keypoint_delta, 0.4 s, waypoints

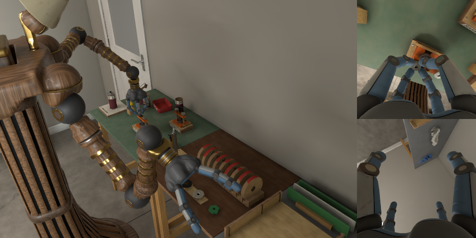R 55 699 671, 66 57 -49, 55 -81 -21, 195, tips 0 -110 179, 109 0 179, 0 109 179, -109 0 179. L -337 999 1815, 0 100 1, 97 0 24, 23, tips 0 21 178, 21 0 178, 1 -21 178, -21 0 178. Base. Camera 1131, -4 51 86, 100 7 0

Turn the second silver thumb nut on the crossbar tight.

R500500500i500500500m500500500r500500500 L500499500487500492514500506t500496498i492500496m501504498r507499496 B500501500
